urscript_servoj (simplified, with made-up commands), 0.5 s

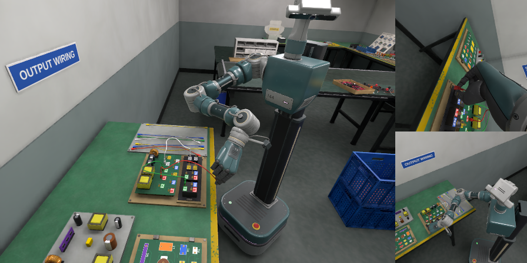R joints 68 14 -81 104 26 -85 36, 540 108 893, 31 -30 -90, 75 66 4, 0, tips 15 36 124, 16 56 125, 7 44 64, -10 41 57, -22 41 52. Torso joints 654. Base. Camera 942 457 1425, -55 -64 -54, -78 62 5
servoj([1.1885, 0.2435, -1.4113, 1.8192, 0.4539, -1.4819, 0.6260])
rq_move(255)
set_thumb([0.015, 0.036, 0.124])
set_index([0.016, 0.056, 0.125])
set_middle([0.007, 0.044, 0.064])
set_ring([-0.010, 0.041, 0.057])
set_little([-0.022, 0.041, 0.052])
set_torso([0.654])
set_base([0.000, 0.000, 0.0000])

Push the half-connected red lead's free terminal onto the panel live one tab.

servoj([1.1870, 0.3745, -1.3791, 1.6925, 0.4726, -1.2008, 0.4490])
set_thumb([0.016, 0.048, 0.120])
set_index([0.018, 0.044, 0.121])
set_middle([0.007, 0.045, 0.063])
set_ring([-0.010, 0.043, 0.056])
set_little([-0.021, 0.042, 0.051])
set_base([0.000, 0.000, 0.0002])
